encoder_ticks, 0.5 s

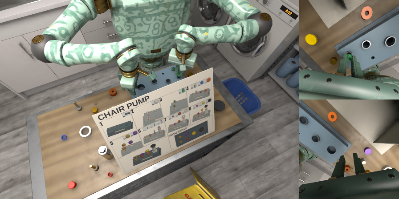R joints 95 41 -82 114 130 -119 45, 438 -163 151, 0 0 -100, 92 -40 0, 23. L joints 89 27 -88 122 120 -113 99, 360 66 97, 0 0 -100, -55 -84 0, 13. Torso joints 319. Base. Camera 817 -162 729, -48 8 -87, 22 98 -3
3126,2518,1112,3340,3529,699,2565,23,3063,2351,1049,3441,3409,758,3180,13,319,0,0,2048

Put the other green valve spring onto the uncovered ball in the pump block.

3126,2518,1112,3340,3529,699,2565,23,3051,2350,1046,3430,3399,762,3168,11,319,0,0,2048
